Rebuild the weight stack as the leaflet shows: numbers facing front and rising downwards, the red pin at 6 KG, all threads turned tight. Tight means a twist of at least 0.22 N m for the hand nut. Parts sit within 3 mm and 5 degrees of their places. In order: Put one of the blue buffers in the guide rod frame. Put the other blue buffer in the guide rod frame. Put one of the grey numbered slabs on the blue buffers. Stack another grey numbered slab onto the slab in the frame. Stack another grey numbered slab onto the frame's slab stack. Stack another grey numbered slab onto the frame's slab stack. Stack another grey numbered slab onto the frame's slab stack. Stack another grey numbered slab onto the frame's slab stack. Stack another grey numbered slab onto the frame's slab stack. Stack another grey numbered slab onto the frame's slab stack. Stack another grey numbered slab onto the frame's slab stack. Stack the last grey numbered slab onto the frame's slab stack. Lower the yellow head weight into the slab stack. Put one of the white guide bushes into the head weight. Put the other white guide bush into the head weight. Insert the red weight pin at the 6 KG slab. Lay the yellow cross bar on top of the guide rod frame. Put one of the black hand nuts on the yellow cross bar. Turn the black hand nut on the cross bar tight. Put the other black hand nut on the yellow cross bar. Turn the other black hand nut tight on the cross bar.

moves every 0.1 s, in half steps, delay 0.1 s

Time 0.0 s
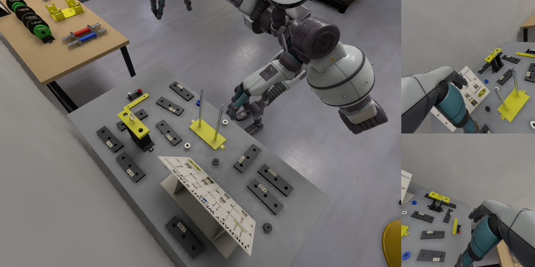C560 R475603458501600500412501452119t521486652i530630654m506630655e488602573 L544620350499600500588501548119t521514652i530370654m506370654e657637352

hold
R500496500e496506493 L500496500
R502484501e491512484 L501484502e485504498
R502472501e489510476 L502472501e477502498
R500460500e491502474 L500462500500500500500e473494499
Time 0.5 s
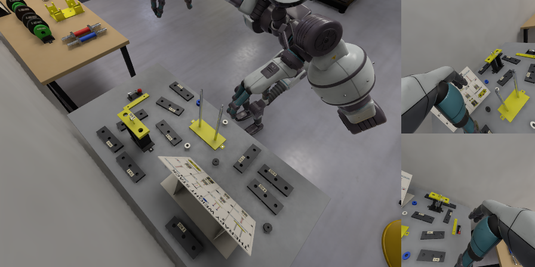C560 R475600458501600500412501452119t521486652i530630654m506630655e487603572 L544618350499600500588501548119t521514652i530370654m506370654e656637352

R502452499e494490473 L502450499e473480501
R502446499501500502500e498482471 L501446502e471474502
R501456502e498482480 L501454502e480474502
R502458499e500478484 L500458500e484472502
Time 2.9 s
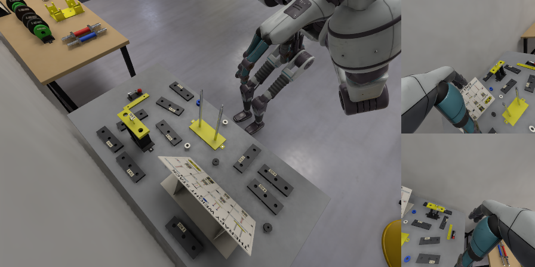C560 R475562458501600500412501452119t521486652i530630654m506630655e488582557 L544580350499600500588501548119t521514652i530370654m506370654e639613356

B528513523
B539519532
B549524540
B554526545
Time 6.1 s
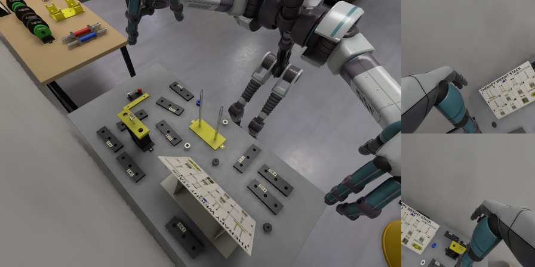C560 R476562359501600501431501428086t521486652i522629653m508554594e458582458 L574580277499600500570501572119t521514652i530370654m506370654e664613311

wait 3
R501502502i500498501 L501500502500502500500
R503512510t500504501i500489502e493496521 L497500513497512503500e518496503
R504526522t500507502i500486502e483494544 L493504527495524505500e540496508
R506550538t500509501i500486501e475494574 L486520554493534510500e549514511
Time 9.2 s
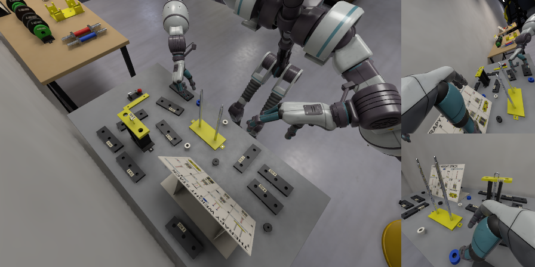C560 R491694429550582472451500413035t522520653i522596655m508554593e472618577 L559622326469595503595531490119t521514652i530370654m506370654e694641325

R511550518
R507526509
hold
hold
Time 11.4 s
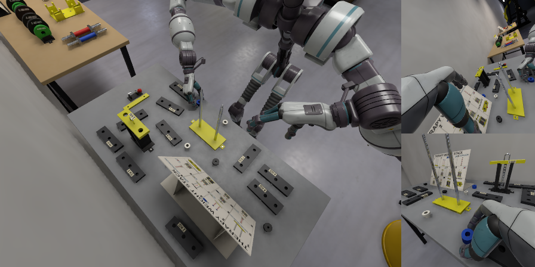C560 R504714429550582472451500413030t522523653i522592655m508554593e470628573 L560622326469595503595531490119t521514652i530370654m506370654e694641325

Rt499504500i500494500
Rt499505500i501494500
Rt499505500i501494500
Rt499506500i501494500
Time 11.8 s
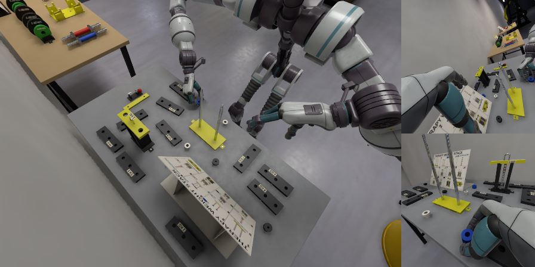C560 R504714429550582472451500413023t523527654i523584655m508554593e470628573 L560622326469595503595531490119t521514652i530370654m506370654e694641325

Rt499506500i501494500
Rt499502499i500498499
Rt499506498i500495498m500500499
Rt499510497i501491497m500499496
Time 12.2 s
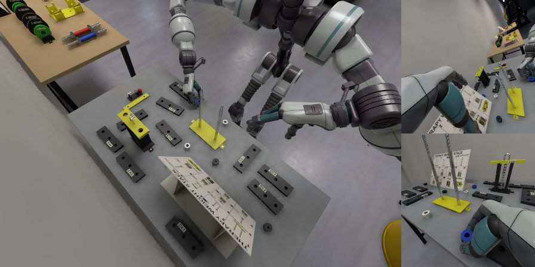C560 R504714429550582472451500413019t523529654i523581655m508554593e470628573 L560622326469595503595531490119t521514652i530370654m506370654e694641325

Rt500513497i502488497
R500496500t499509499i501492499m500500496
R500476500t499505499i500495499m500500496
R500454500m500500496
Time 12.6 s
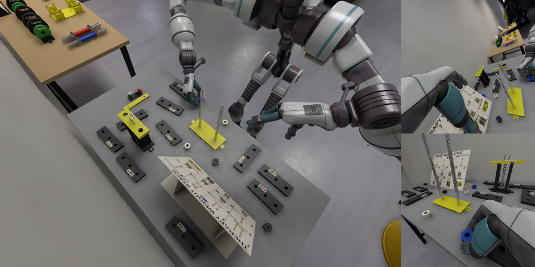C560 R504713429550582472451500413017t522530653i523580655m508554588e470628573 L559622326469595503595531490119t521514652i530370654m506370654e694641325

R500448500i501495499m500500496
R500454500t501506499m500500496
R502472499
R500490500
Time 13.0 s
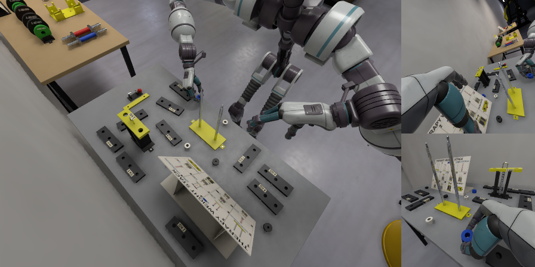C560 R504703429550582472451500413018t522530653i523581655m509554583e471623575 L560622326469595503595531490119t521514652i530370654m506370654e694641325

hold
hold
R499472496500498500500
R499440490500494500500
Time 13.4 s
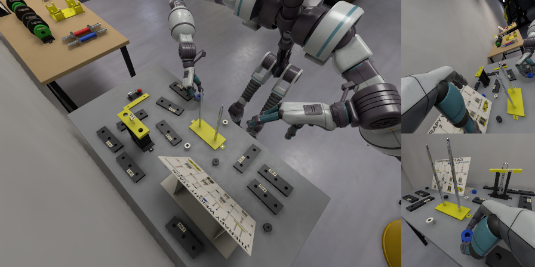C560 R504703429550582472451500413017t522530653i523581655m509554582e471622575 L559622326469595503595531490119t521514652i530370654m506370654e694641325

R501412481500492500500m500501499
R500394471500492500500
R500384463500490500500
R500382456500490500500t501507499i501493498
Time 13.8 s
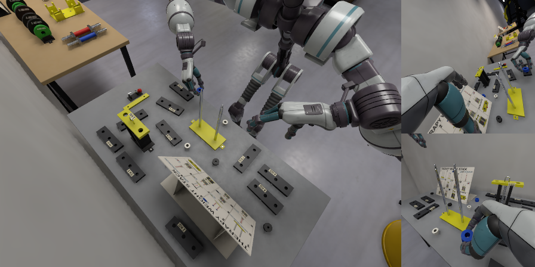C560 R503682424551582475456500410018t522530653i523581655m509555581e471619575 L560622326469595503595531490119t521514652i530370654m506370654e694641325

R500384450499490498500t501508499i501492498m500501498
R499386446499488498500t501510498i501491497e461510442
R500388440500488500500t501511498i501490498
R498390434500488500500t501512497i501489497m500500499
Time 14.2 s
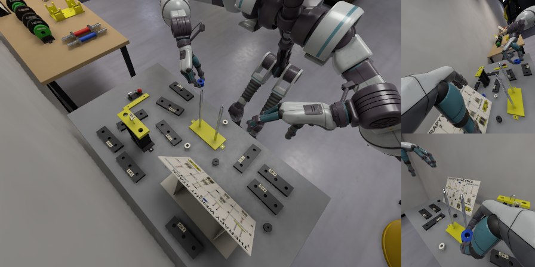C560 R503658414553582479464500407018t522530653i523580654m509556580e464621566 L559622326470595503595531490119t521514652i530370654m506370654e694641325

R500398425499488498500t501511498i502490498
R500406417499488498500t501512498i502489497
R500428411500488500500t500508499i501492498e457506375
R498452413500490500500t500505499i500495499
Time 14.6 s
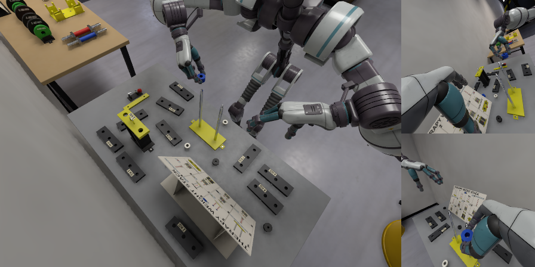C560 R504636398555582484472500404017t523530653i524580655m509556579e454625543 L559622326470595503595531490119t521514652i530370654m506370654e694641325

R500486434m500500501
R501512458498500501500t501506499i501494499
R499514482t501508498i501493498
Rt500509499i501491498
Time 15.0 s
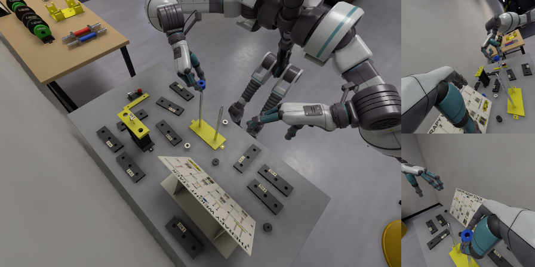C560 R504634385556582487476501403018t523530653i523581655m509556580e449626524 L559622325470595503595531490119t521514652i530370654m506370654e694641325

R501500502t500505499i501495499
hold
Rm500500501
hold
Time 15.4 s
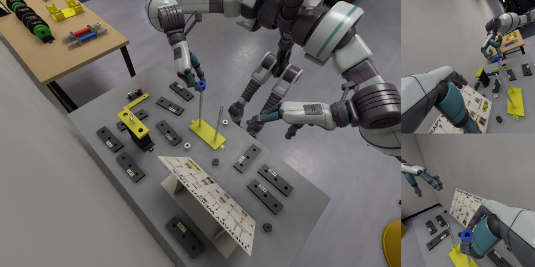C560 R504634385556582486475500403018t523530653i523581655m509556580e449627524 L560622326469595503595531490119t521514652i530370654m506370654e694641325

hold
R504510501
R508520500
R506528500
R502532499
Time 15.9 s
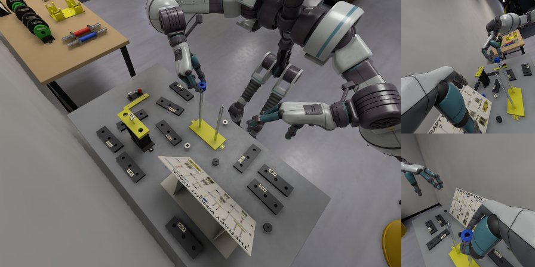C560 R505636385556582486475500403018t523530653i523581655m509556580e449628524 L560622326469595503595531490119t521514652i530370654m506370654e694641325

R500528500
R500522500
R500518500
R502516499i500494498m500499501
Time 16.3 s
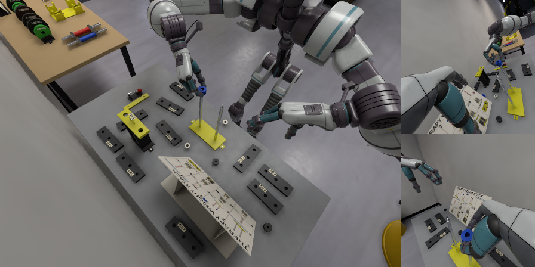C560 R505642385556582486475500403018t523530653i523581655m509556580e450630525 L559622326469595503595531490119t521514652i530370654m506370654e694641325

R502512499t500506499i501493498
Rt500505499i501495499
Rt500508499i501495499m500501499
Rt500509499i500494499m500501498
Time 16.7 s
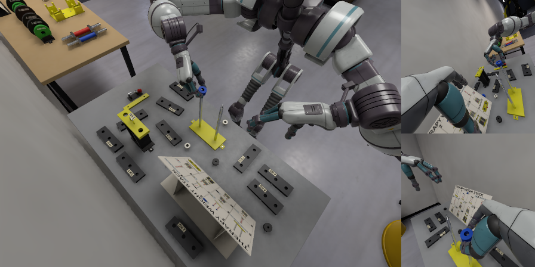C560 R505644385556582486475500403017t523530653i524579654m509555581e450631526 L559622326469595503595531490119t521514652i530370654m506370654e694641325

Rt500510498i500493498
Rt500511498i501491498
Rt501512497m500500499
hold
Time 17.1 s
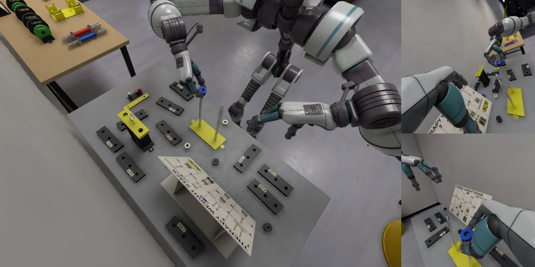C560 R505644385556582486475500403017t523530653i523579654m509556579e450631526 L560622326469595503595531490119t521514652i530370654m506370654e694641325

R499504498
R499530498
R499560498e506516513
R501586498499500498500e509526516
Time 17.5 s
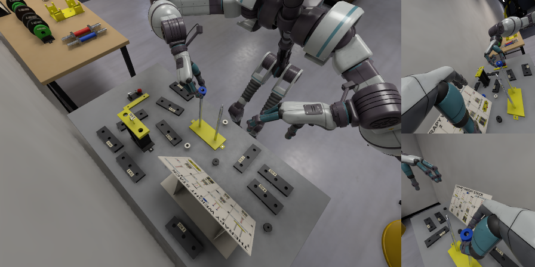C560 R505646385555582486475500403017t523530653i523578654m509556579e450632526 L560622326469595503595531490119t521514652i530370654m506370654e694641325

R499598498497500497500e512536521
R500608500497500497500e514542521
R500606500497500497500e515540517
R499606498497500497500e514540513
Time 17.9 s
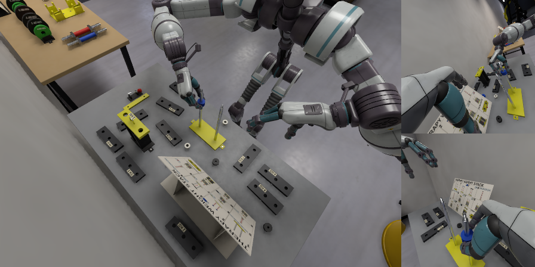C560 R505666385557581485476499403017t522530653i523578654m509556579e453639530 L559622326469595503595531490119t521514652i530370654m506370654e694641325

R499606498e513538511
R500606500498502499500
R500604500497502497500
R500598500
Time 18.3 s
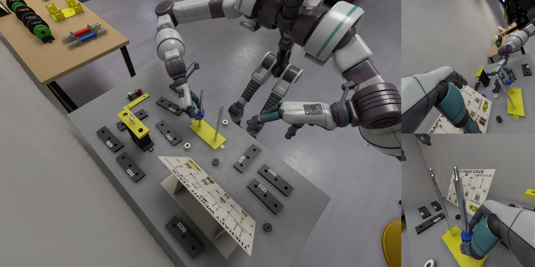C560 R505689385559579483476498403017t523529653i523578654m509556579e456647533 L560622326469595503595531490119t521514652i530370654m506370654e694641325

R499584498498500499500
R499566498
R500550500e505514496
R499536498
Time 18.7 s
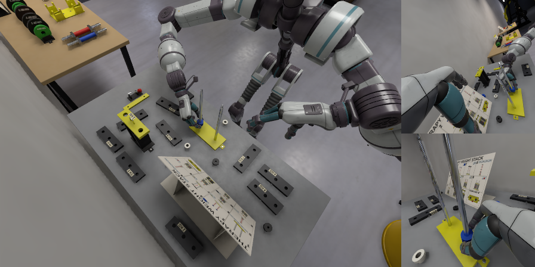C560 R505707385560578482476497403017t523530653i523578654m509556579e459655533 L559622326469595503595531490119t521514652i530370654m506370654e694641325

R499526498500500500500t501511498i501493498
R500514500t501509499i501495499
R502512499t498511498i501494498
Rt497511498i501492498
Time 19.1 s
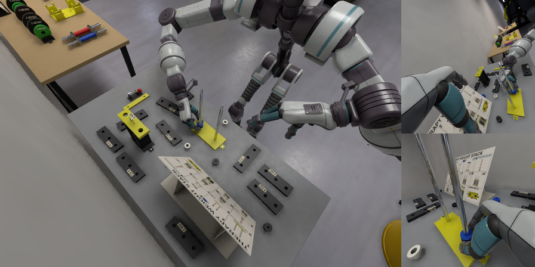C560 R505711385561577482476497403017t525530653i523578654m509556579e459656533 L560622326469595503595531490119t521514652i530370654m506370654e694641325

Rt497512498i501491497
hold
hold
hold
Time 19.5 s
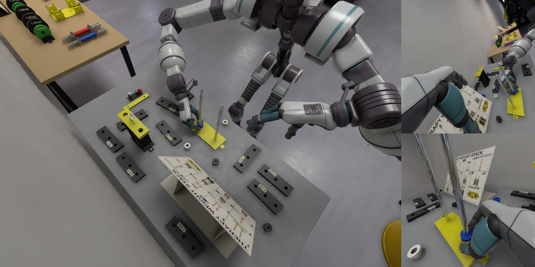C560 R505711385561578483476497403017t525530653i523578654m509556579e459656532 L560622326469595503595531490119t521514652i530370654m506370654e694641325

hold
R502520499498502499500
R502528499495502495500
R502528499
hold
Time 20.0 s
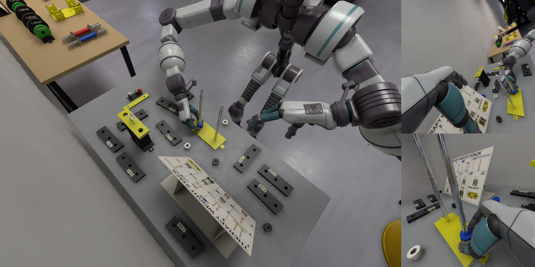C560 R504712385563576481475496403017t528530653i524578654m509556579e459656533 L560622326469595503595531490119t521514652i530370654m506370654e694641325

hold
hold
hold
hold
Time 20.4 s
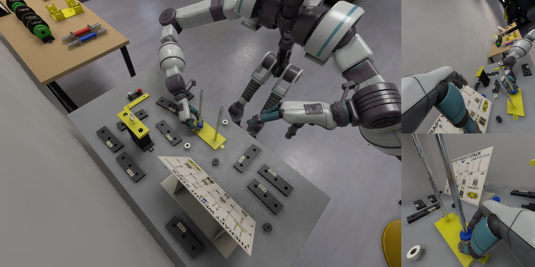C560 R504712385563575481475496403017t529529653i524577654m509556579e460657533 L560622326469595503595531490119t521514652i530370654m506370654e694641325

R506526498
R506534498498500501500
R506540500
R506542500
hold
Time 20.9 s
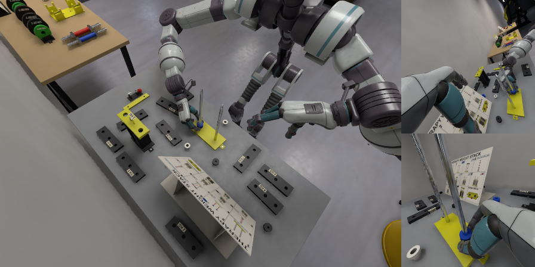C560 R504712385563575480476495403017t530529653i524577653m509556579e460657533 L560621326469595503595531490119t521514652i530370654m506370654e694641325

hold
R508540500
hold
hold
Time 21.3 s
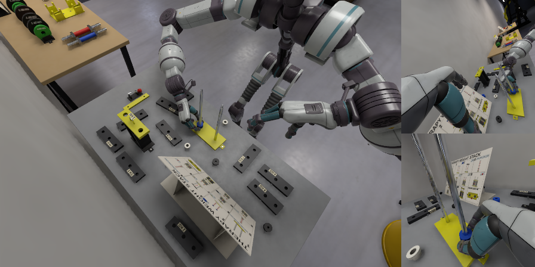C560 R504712385563575480475494403017t531529653i524577653m509556579e460657533 L560622326469595503595531490119t521514652i530370654m506370654e694641325

hold
R509540502502500501500
R509548502
R508554500500500500500
R509556502
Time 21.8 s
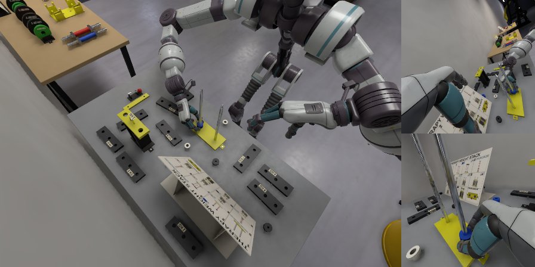C560 R504712385564574479475494403017t532529653i525576653m509556579e460657533 L560621326469595503595531490119t521514652i530370654m506370654e694641325

hold
hold
hold
hold
R509538502
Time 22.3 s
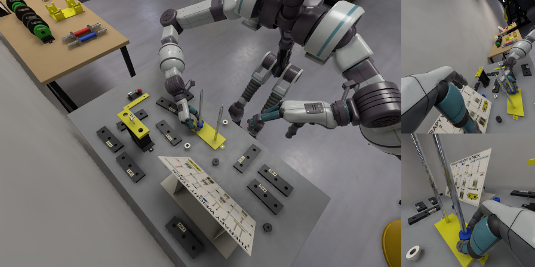C560 R504712385565573478475493403017t533529653i525576653m509556579e460658534 L560621326469595503595531490119t521514652i530370654m506370654e694641325

R508522500
R506508500
R504498499503500503500t494510498i501494499
R502496499t499503500i501498500
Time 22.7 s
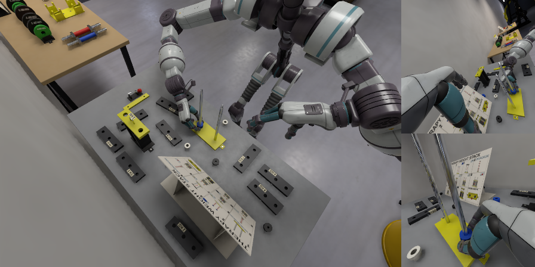C560 R504712385564574479475494403017t530529653i524578653m509556579e460658534 L560622326469595503595531490119t521514652i530370654m506370654e694641325

Rt503499500i501499499
Ri501500499
Rt503499499i500500499
Rt501499500i500501500
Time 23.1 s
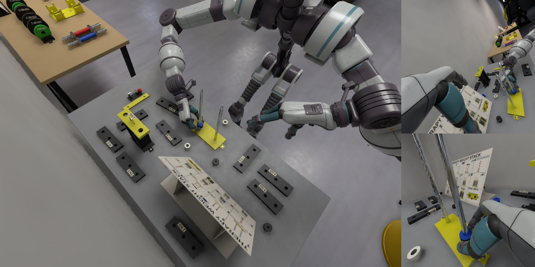C560 R504712385563575480475495403020t531527654i524578653m509556579e460657534 L560622326469595503595531490119t521514652i530370654m506370654e694641325

Rt501497500i499503500
Rt497494500i498510501m500499504
Rt494496500i498510501m500500507
Rt492499500i498508501m500500507
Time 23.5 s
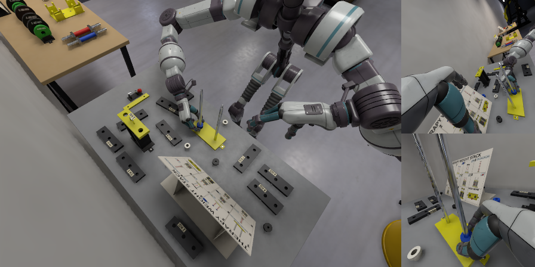C560 R504711385563575480475494403027t530523653i523585654m509555581e460657534 L560622326469595503595531490119t521514652i530370654m506370654e694641325

Rt494501500i499504501m500500508
Rt494502500i500503501m500500506
Rt494502499m500500503
Rt493502500m500500502
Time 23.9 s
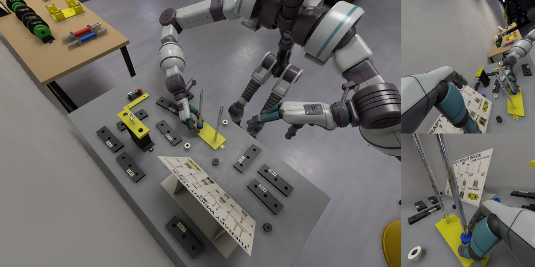C560 R504711385563575480475495403030t525523654i522592655m509555590e460657534 L560622326469595503595531490119t521514652i530370654m506370654e694641325

Rt493502500m500500502
Rt493501500
Rt492501499m500500502
hold
Rt492501499
R496502501t492501499
R483484505
R465460510e492470515
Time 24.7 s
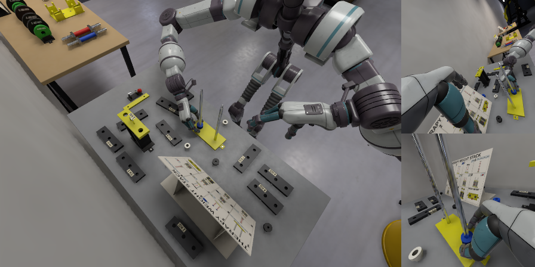C560 R504711385564574480475495403029t522525653i522592655m509555593e460657534 L560622326469595503595531490119t521514652i530370654m506370654e694641325

R456432514t500499501e489456520
R454418515t504498501i499501500
R464424512t505495501i499504500
R475438507500502500500
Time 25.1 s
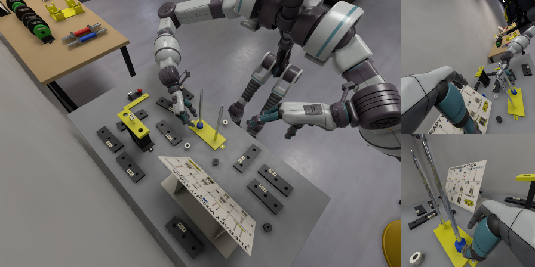C560 R496698388563575479475494403029t517524653i522592655m509555593e458649538 L559622326469595503595531490119t521514652i530370654m506370654e694641325

R483448490504510507500t502497500
R484450471508518514500
R476446444512526521500
R463446419513532525500
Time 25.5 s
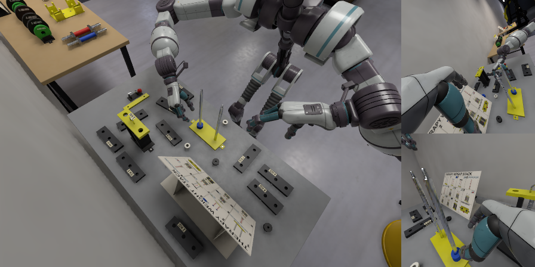C560 R491686386558579477469496405035t521520653i521596655m509555593e456643538 L559622326469595503595531490119t521514652i530370654m506370654e694641325

R453462399516536527500e474498385
R446484390518536526500e479502367
R448508388518534526500e488508360
R449530392517530522500e500518361
